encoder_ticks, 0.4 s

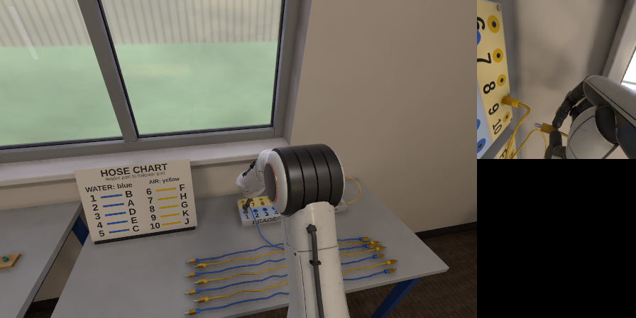R joints 0 29 107 -125 44 54, 752 -187 147, 16 -85 -50, 98 18 1, 0, tips 24 51 156, 27 78 158, 9 64 88, -15 61 78, -32 60 72. Torso joints 469. Base. Camera 29 140 774, 82 -15 -56, -18 -98 0
2053,2383,3262,628,2550,2666,0,24,51,156,27,78,158,9,64,88,-15,61,78,-32,60,72,469,0,0,2048

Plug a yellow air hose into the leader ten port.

2056,2383,3263,624,2548,2669,0,25,62,150,29,67,151,9,64,88,-14,61,78,-31,60,72,469,0,0,2048
